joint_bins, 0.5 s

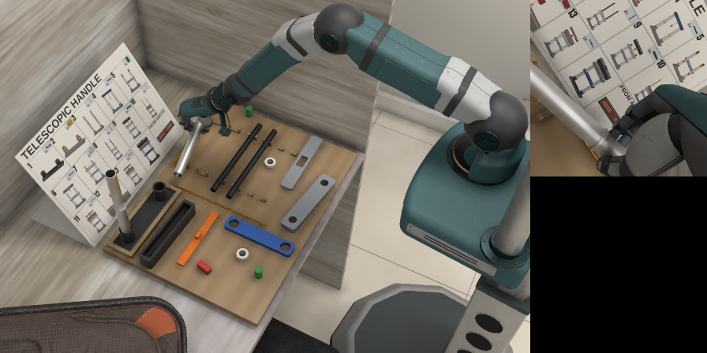R joints -5 69 77 -8 -16, 744 70 94, 11 -15 -98, 95 30 6, 18, tips 15 28 124, 21 62 125, 4 62 126. Torso joints 745. Base. Camera -82 989 1456, 34 -51 -79, -83 -56 1

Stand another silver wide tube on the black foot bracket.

112 114 149 98 70 9 128 128 128 128 128 128 128 128 128 128 128 128 128
